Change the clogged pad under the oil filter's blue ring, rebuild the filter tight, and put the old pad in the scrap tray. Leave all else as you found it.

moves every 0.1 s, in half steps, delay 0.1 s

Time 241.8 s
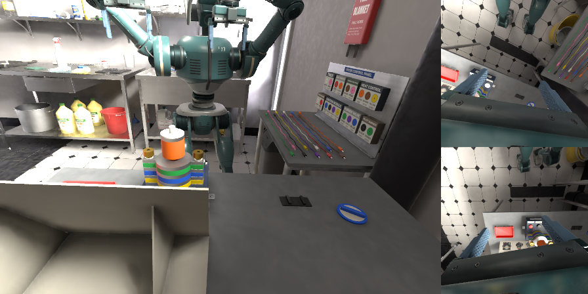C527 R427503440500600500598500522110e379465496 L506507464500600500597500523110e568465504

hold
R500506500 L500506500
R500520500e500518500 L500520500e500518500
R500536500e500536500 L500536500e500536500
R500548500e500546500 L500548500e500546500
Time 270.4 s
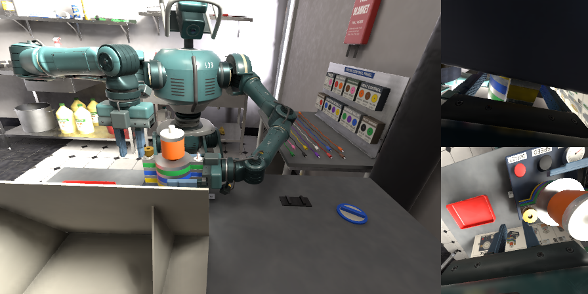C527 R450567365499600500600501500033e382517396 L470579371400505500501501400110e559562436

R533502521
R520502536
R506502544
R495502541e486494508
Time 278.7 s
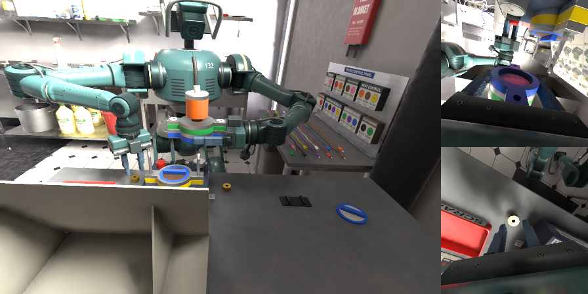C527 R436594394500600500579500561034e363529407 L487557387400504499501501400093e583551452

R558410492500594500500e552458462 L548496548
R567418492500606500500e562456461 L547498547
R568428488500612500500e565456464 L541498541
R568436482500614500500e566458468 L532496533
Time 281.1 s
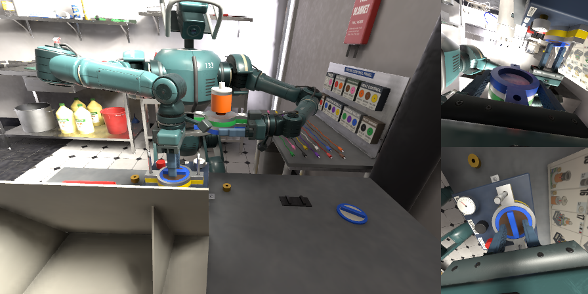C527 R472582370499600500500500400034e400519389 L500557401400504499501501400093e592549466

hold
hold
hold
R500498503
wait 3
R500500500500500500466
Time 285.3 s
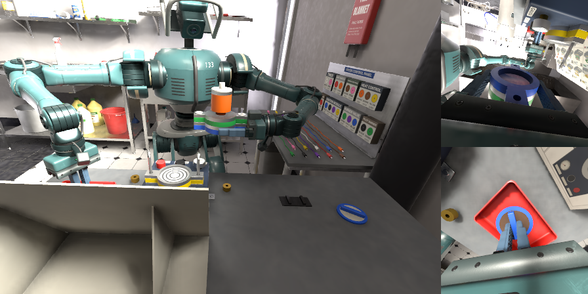C527 R407602370500600501455501411011e352531418 L500557401400504499501501400093e592549466

R499522499
R500510500
hold
hold
R499504501500500500523
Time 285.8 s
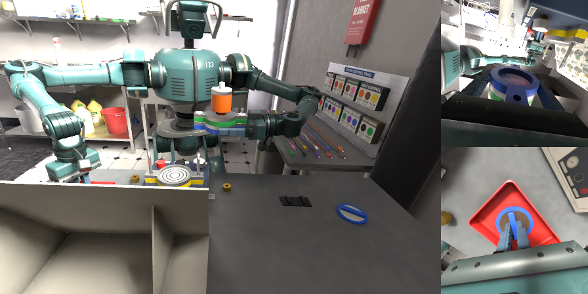C527 R407605369500600501455500411011e353531418 L500557401400504499501501400093e592549466

hold
hold
R500498500
hold
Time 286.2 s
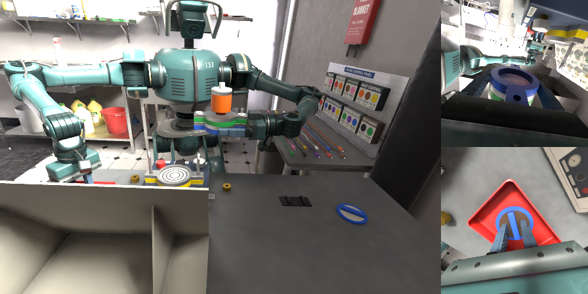C527 R407605369500600501455500411034e353531418 L500557401400504499501501400093e592549466

hold
R500496500
R501480501
R506460500500502500500
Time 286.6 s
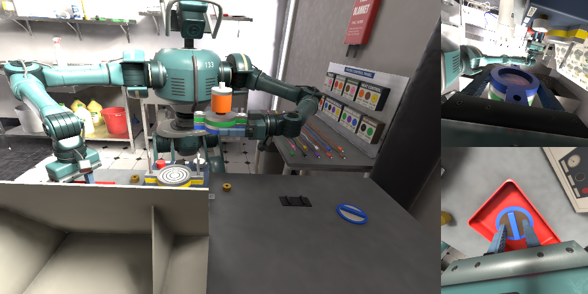C527 R407605369500600501455500411034e352531418 L500557401400504499501501400093e592549466

R521442494500506500500
R543432484500510500500e522474474
R571438477500514500500e544468450
R594446469500518500500e561468437
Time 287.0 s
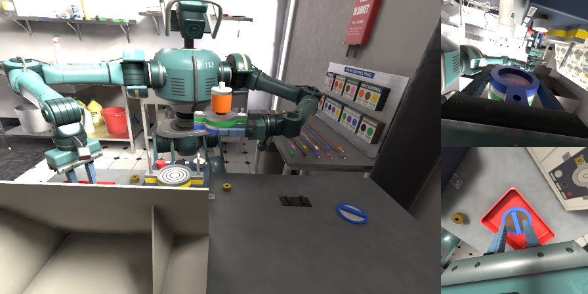C527 R415591366500600500449500414034e357527413 L500557401400504499501501400093e592549466

R607452465500522500500e577468430
R606454464500522500500e587464435
R606454464500522500500e591466442
R606454464497522500500
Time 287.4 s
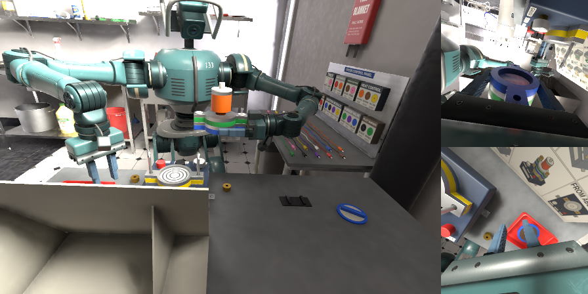C527 R438581359500600501436500423034e375520399 L500557401400504499501501400093e592549466

R603456466497522500500
R594460469500520500500
R571468477500514500500
R549480484499510499500
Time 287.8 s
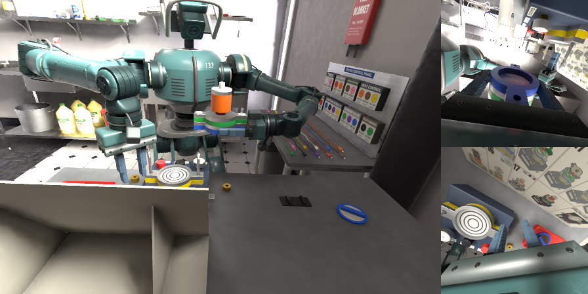C527 R457573353499600500426500433034e393515392 L500557401400504499501501400093e592549466

R523490492
R509496497
hold
hold
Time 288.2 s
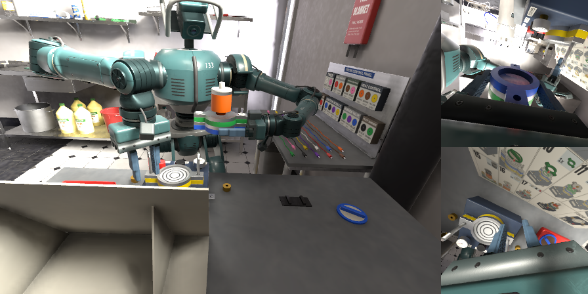C527 R460572352500600500424500434034e396515391 L500557401400504499501501400093e592549466

B501501503
B504504513
B509508528
B514512543
B519516556
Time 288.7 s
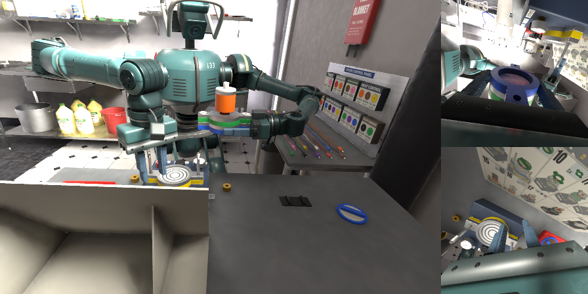C527 R470572350500600500428500431034e407515384 L507557401400504494506501400093e597549473

B522519566
B524520572
B525521576
B525522576
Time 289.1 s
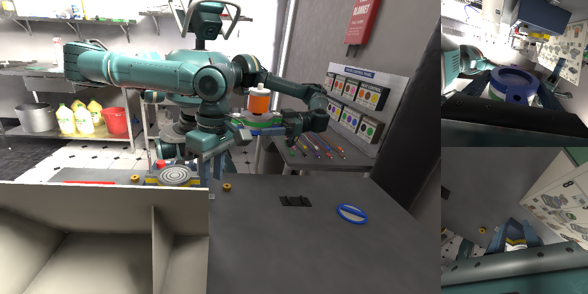C527 R514572348500600500445500416034e441515368 L539557406404504472528501404093e610549494

B524521573
B521519566
B518516557
B515513546
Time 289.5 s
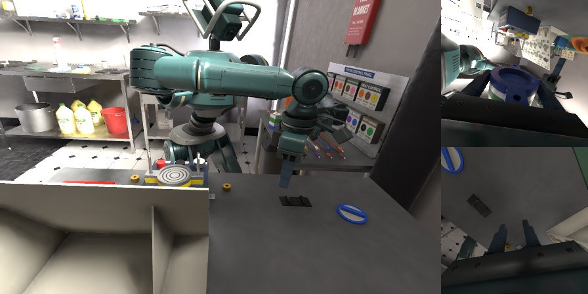C527 R549572353500600500461500408034e477515360 L563557415410504456544501410093e618549516

B511509532
B506505517
hold
hold
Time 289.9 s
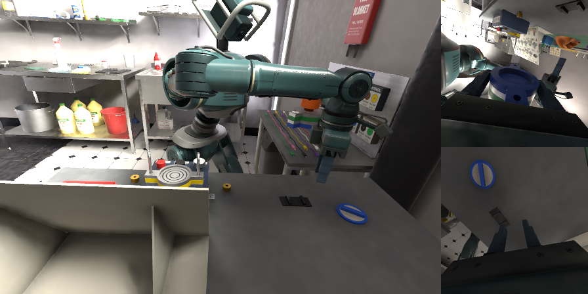C527 R564572358500600500468500405034e489515359 L574557421414504449551501414093e620549524

hold
hold
R503500500
R514508503500504500500
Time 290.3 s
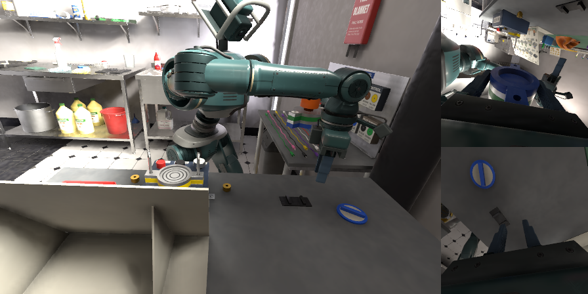C527 R564572358500600500468500405034e488515359 L573557420414504449551501414093e619549523

R534518507500506500500
R559532510500512500500
R580544515500516500500
R591550518500518500500
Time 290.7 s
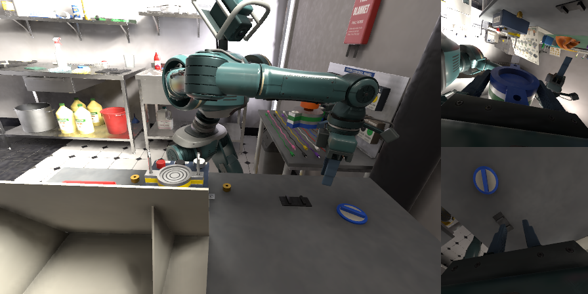C527 R573577359500600500462500407034e500518363 L573557420414504449551501414093e620549523

R597552518500520500500
R596552517499520499500
R587548517499518499500
R566536512499514499500
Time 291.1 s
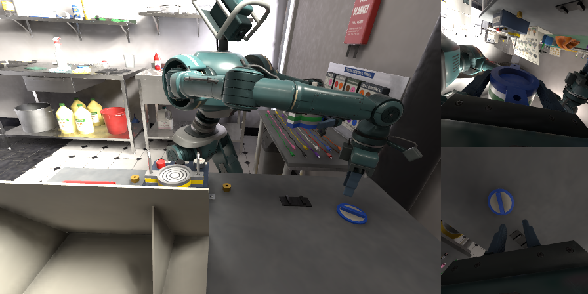C527 R592588363500600500450500413034e520526375 L573557420414504449551501414093e620549523

R544522508499508499500
R523510504499504499500
hold
hold
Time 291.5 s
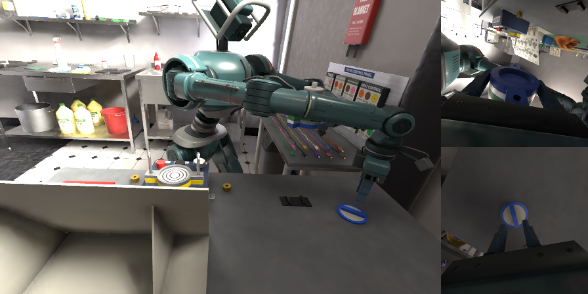C527 R600592365500600500445500416034e527530382 L573557420414504449551501414093e620549523

R500500500
hold
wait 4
R500500497
hold
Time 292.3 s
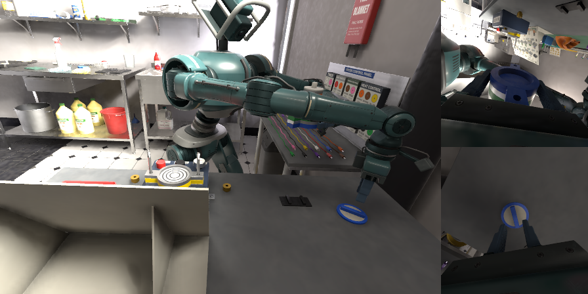C527 R600592365500600500445500416034e527530382 L573557420414504449551501414093e620549523

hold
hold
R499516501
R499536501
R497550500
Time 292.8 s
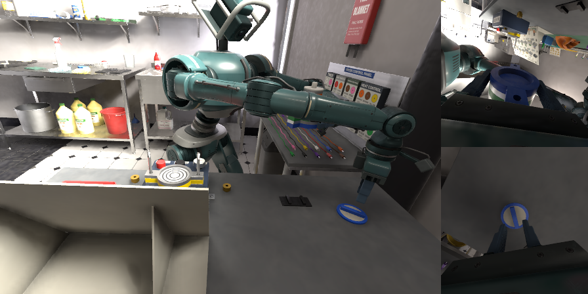C527 R600596365500600500445500416034e527532382 L573557420414504449551501414093e620549523

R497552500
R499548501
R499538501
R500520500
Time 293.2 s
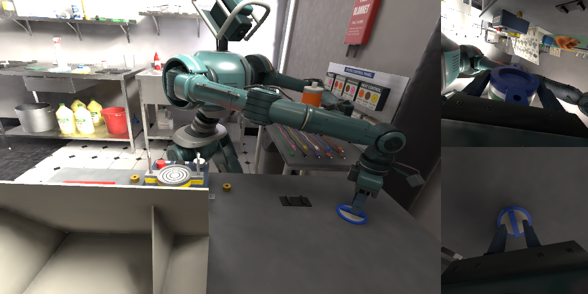C527 R600605365500600500445500416034e527537382 L573557420414504449551501414093e620549523

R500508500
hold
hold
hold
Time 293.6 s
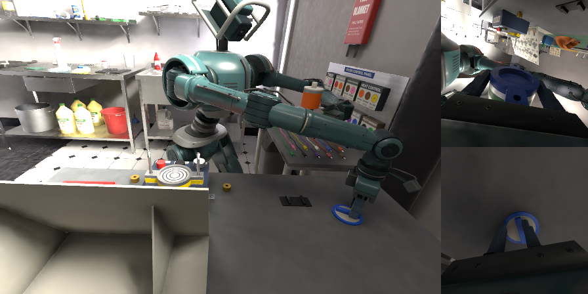C527 R600607365500600500445500416034e527538383 L573557420414504449551501414093e620549523

R492498500
R484498498
R480498497500498500500
R480500497
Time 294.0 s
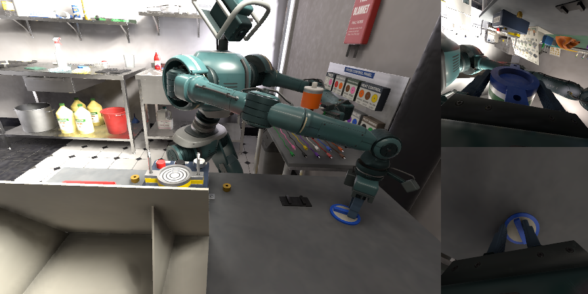C527 R598606365500600500445500416034e524536379 L573557420414504449551501414093e620549523

R487500498
hold
hold
R500484500
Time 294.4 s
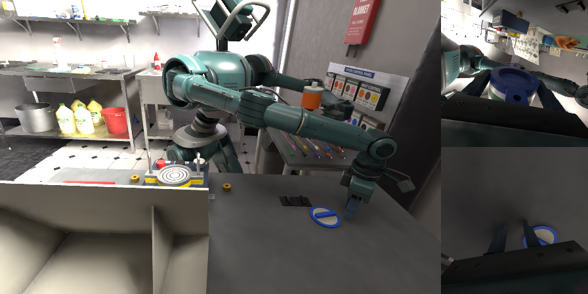C527 R596606364500600500446500416034e523536377 L573557420414504449551501414093e620549523

R496470501500494500500
R480470499500470500500
R465484500500444500500
R459500497500436500500
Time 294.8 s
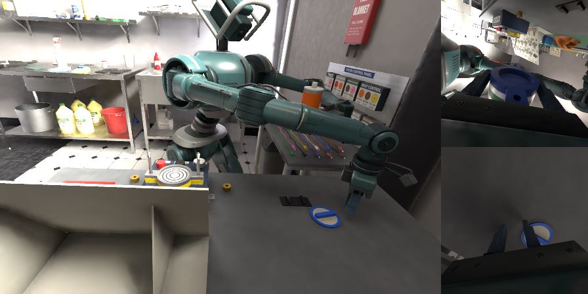C527 R593602364500600500458500409034e518532373 L574557420414504449551501414093e620549523

R466512499500444500500
R479522501501468501500
R493526501501488501500
R500518500
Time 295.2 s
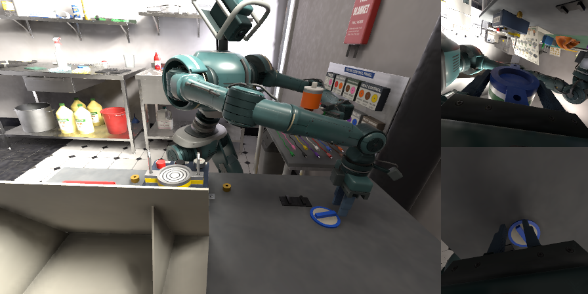C527 R587605364500600500490500400034e514534369 L573557420414504449551501414093e620549523

R500508500
hold
hold
hold
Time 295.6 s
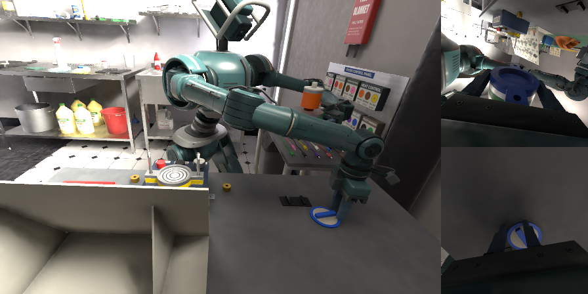C527 R587606364500600500490500400034e514534370 L573557420414504449551501414093e620549523

R500482500
R494468500500496500500
R476470495499478499500
R456488489500458500500
R454504486500456500500
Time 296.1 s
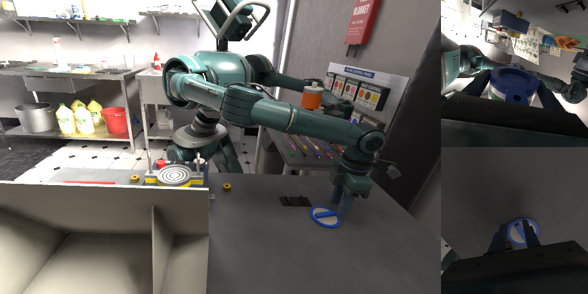C527 R583602363500600500505500400034e509531366 L573557420414504449551501414093e620549523

R463514490500466500500e469494482
R479522495500480500500e483500491
R492526497
R500518500
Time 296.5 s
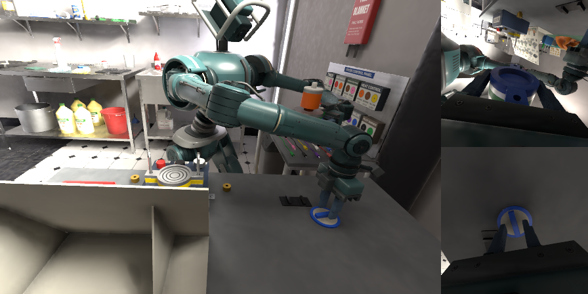C527 R578605361500600500522500402034e504532364 L573557420414504449551501414093e620549523

hold
hold
R499500501
hold
hold
